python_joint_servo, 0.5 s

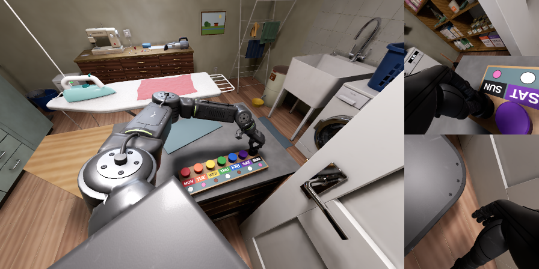R joints 1 15 -108 22 -35 -18 140, 40 -260 356, -48 -8 -87, 88 -2 -48, 81, tips 13 -10 103, 18 89 104, 3 90 105, -11 90 102, -24 88 86. L joints 71 52 -87 90 94 -44 -27, 546 188 846, 1 0 -100, -52 85 0, 0, tips 13 -35 104, 20 -40 105, 5 -38 103, -8 -35 48, -18 -35 43. Torso joints 693. Base. Head 48 47. Camera 99 60 1364, 46 51 -73, 74 -67 0
right.servo_j([0.010, 0.258, -1.878, 0.390, -0.608, -0.313, 2.442])
right.gripper.move(0.081)
right.move_thumb(0.013, -0.010, 0.103)
right.move_index(0.018, 0.089, 0.104)
right.move_middle(0.003, 0.090, 0.105)
right.move_ring(-0.011, 0.090, 0.102)
right.move_little(-0.024, 0.088, 0.086)
left.servo_j([1.238, 0.908, -1.513, 1.579, 1.642, -0.769, -0.476])
left.gripper.move(0.000)
left.move_thumb(0.013, -0.035, 0.104)
left.move_index(0.020, -0.040, 0.105)
left.move_middle(0.005, -0.038, 0.103)
left.move_ring(-0.008, -0.035, 0.048)
left.move_little(-0.018, -0.035, 0.043)
torso.move(0.693)
base.move(0.000, 0.000, 0.000)
head.move(0.840, 0.817)

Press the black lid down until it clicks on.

right.servo_j([0.012, 0.264, -1.879, 0.403, -0.598, -0.319, 2.431])
left.servo_j([1.240, 0.950, -1.500, 1.617, 1.655, -0.782, -0.483])
left.move_thumb(0.015, -0.053, 0.096)
left.move_index(0.017, -0.033, 0.101)
left.move_middle(0.004, -0.033, 0.100)
left.move_ring(-0.008, -0.036, 0.047)
base.move(0.000, 0.000, -0.001)
